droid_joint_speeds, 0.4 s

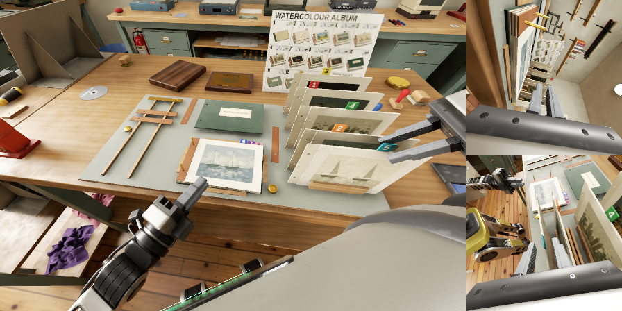R joints 106 135 -92 125 -52 88 -67, 202 -386 186, 33 62 -71, 88 -47 0, 33. L joints -11 34 -45 130 4 -4 -76, 310 -20 87, 60 -80 4, 3 6 100, 10. Torso joints 426. Base. Head -20 52. Camera 111 -26 432, 58 -21 -79, -34 -94 0

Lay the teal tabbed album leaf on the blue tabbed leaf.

[0.00, 0.04, -0.19, 0.00, -0.10, -0.10, -0.12, 0.70, 0.00, 0.00, 0.00, 0.01, 0.00, -0.01, 0.00, 0.91, -0.002, 0.000, 0.000, 0.000, 0.00, 0.00]
